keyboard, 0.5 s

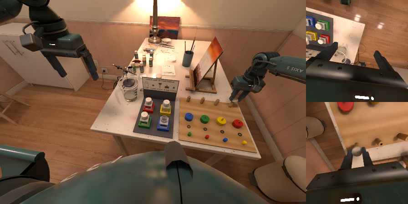R 426 421 406, 0 100 0, -99 0 17, 28. L -252 222 327, 0 100 0, -99 0 16, 110. Base. Camera 492, 0 74 67, 100 0 0

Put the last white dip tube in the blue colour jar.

R> a29 r51 s11 x4
